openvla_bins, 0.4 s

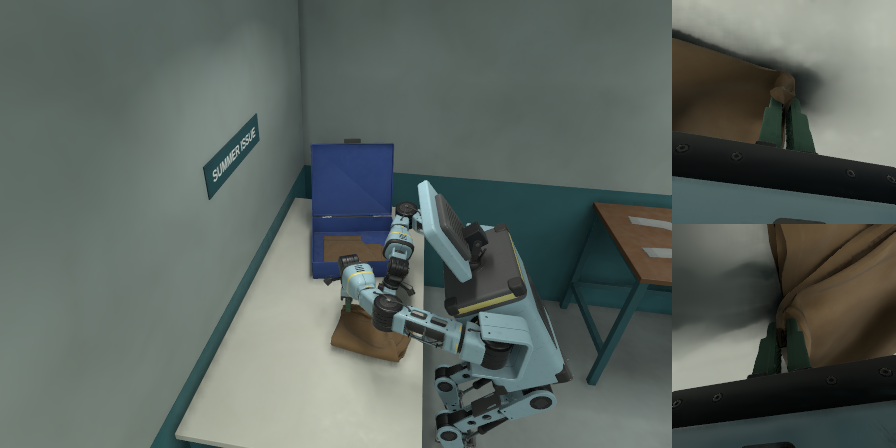R 181 354 1747, -28 90 32, -16 29 -94, 8. L 50 341 1763, 0 90 44, 17 -43 89, 7. Base. Camera 1292, 1 -84 -55

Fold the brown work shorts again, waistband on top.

128 128 128 130 127 129 46 129 128 128 129 128 128 46 128 128 128
